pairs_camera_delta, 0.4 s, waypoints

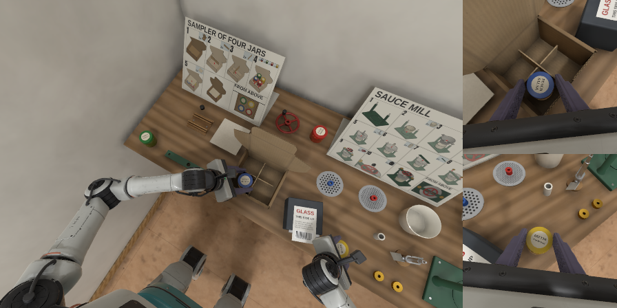R 360 311 695, 60 11 79, 28 90 -33, 55. L 52 97 790, 60 9 80, 31 89 -33, 65. Base. Camera 1624, -6 -33 -94

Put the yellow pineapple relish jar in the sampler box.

R: position x=-2 y=-7 z=-20 grip=-10 | L: position x=-1 y=-5 z=-16 rotation rx=-0.1 ry=-0.1 rz=-0.7 grip=-2 | base forward=+0 left=+0 turn_left=+0.0
